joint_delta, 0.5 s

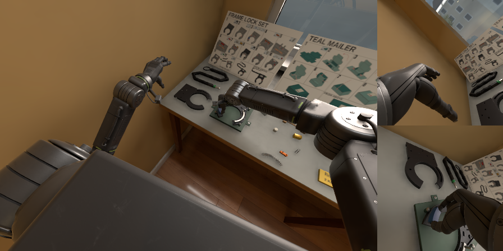R joints 81 7 -107 71 63 -48 48, 581 57 826, -8 -9 -99, 86 49 -12, 16, tips 11 20 104, 13 59 105, 5 38 53, -9 36 47, -18 35 43. L joints -4 29 12 131 19 -47 15, 521 312 997, 70 0 -71, -71 -1 -70, 81, tips 13 10 103, 18 -89 104, 3 -90 105, -11 -90 102, -24 -88 86. Torso joints 707. Base. Camera 117 29 1363, 49 22 -84, 40 -91 0

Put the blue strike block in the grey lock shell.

R487499510474533514462485t503515497i501485496m500500500r500500500l501499501 Lt500500500 B500500500
